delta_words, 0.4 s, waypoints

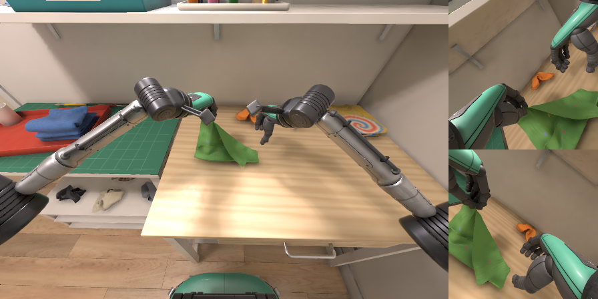R 122 328 378, -11 99 13, -5 -13 99, 47, tips 15 16 124, 21 78 126, 4 78 125, -13 78 122, -27 80 110. L -51 298 405, 11 95 30, -45 31 -84, 0, tips 15 -54 122, 21 -65 125, 4 -60 125, -13 -58 122, -27 -60 110. Base. Head 0 36. Camera 458, 0 73 68, 100 0 0

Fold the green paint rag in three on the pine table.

R right 22 up 23 near 4 tipnear 2 tipleft 10 open 1t500499500i500500500m500500500r500500500l500500500 L right 6 up 59 near 10 tipaway 10 ccw 5 tipright 7t504479488i499516495m500507497r500499500l500500500 B500500500
